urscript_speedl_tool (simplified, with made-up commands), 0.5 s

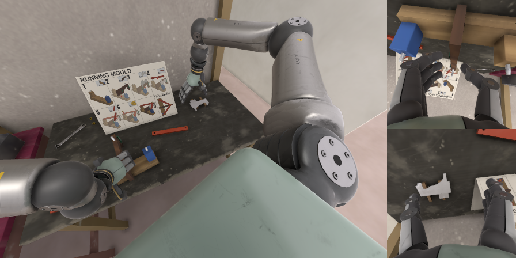R 2 457 598, -10 99 6, -92 -7 -39, 126, tips 0 -76 145, 23 74 147, 0 74 146, -23 75 147. L -286 469 205, -25 72 64, -88 11 -47, 36, tips 0 28 145, 23 -26 146, 0 -26 147, -23 -26 147. Base. Camera 587, 0 79 62, 100 0 0

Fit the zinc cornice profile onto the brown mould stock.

right: speedl(in_tool([-0.061, -0.096, 0.106, 0.09, 0.17, -0.07]), a=5)
right: rq_move(0)
right: set_thumb([0.000, 0.000, 0.000])
right: set_index([0.000, 0.000, 0.000])
right: set_middle([0.000, 0.000, 0.000])
right: set_ring([0.000, 0.000, 0.000])
left: speedl(in_tool([-0.149, 0.023, 0.048, 0.42, 0.25, -0.11]), a=5)
left: rq_move(182)
left: set_thumb([0.000, 0.000, 0.000])
left: set_index([0.000, 0.000, 0.000])
left: set_middle([0.000, 0.000, 0.000])
left: set_ring([0.000, 0.000, 0.000])
set_base([0.000, 0.000, 0.000])
